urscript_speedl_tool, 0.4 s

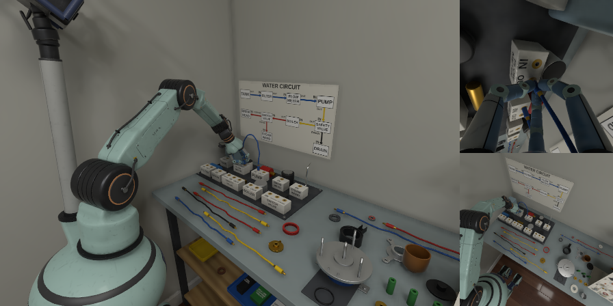R 47 518 1160, 45 87 18, 79 -49 37, 7, tips 0 -11 145, 10 6 145, -10 7 145. Base. Camera 590, -2 38 93, 100 5 0

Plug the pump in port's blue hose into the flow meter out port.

speedl(in_tool([0.001, -0.006, 0.007, 0.00, 0.00, 0.00]), a=5)
rq_move(231)
set_thumb([0.000, 0.000, 0.000])
set_index([0.000, 0.000, 0.000])
set_middle([0.000, 0.000, 0.000])
set_base([0.000, 0.000, 0.000])
